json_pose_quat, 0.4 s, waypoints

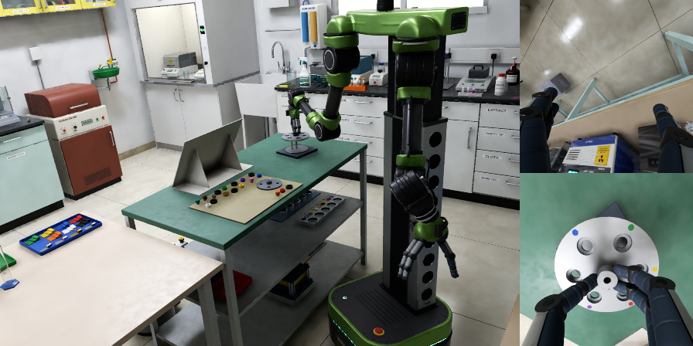R 54 -758 121, 1 1 -100, 19 98 2, 17, tips 0 -18 145, 12 17 146, -12 15 146. L 372 634 127, 25 28 -93, -95 23 -19, 126, tips 0 75 145, 12 -74 147, -12 -74 147. Base. Camera 1110 1389 848, -33 -87 -37, -92 39 -9
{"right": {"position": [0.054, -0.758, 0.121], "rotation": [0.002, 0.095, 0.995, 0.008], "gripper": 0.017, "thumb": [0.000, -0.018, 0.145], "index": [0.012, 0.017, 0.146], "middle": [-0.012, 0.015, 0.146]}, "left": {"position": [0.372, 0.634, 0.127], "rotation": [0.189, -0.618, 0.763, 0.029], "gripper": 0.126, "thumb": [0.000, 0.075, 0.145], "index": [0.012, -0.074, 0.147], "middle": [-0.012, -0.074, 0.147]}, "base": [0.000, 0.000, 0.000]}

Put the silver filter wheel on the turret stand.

{"right": {"position": [0.053, -0.758, 0.088], "rotation": [0.002, 0.095, 0.995, 0.007], "gripper": 0.002, "thumb": [0.000, -0.001, 0.138], "index": [0.012, 0.000, 0.138], "middle": [-0.012, 0.002, 0.141]}, "left": {"rotation": [0.188, -0.618, 0.763, 0.028]}}
